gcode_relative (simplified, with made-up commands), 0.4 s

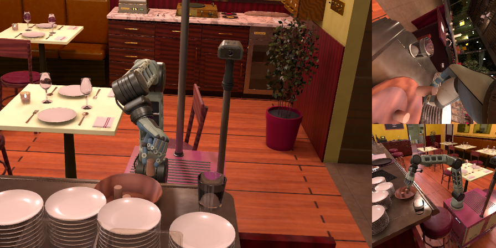R 880 16 134, 50 -13 -86, 26 96 1, 10, tips 12 22 105, 13 51 106, 5 37 55, -8 33 50, -18 34 45. Camera 1967 168 727, -92 -6 -40, -8 100 5

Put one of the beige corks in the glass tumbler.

G91 G1 X-3.0 Y43.1 Z9.0 A-0.4 B-1.2 C15.7 S0.0
M100 (middle) 0.0 0.1 -1.4
M100 (ring) 0.1 0.9 -1.0
M100 (little) 0.0 0.2 -1.1
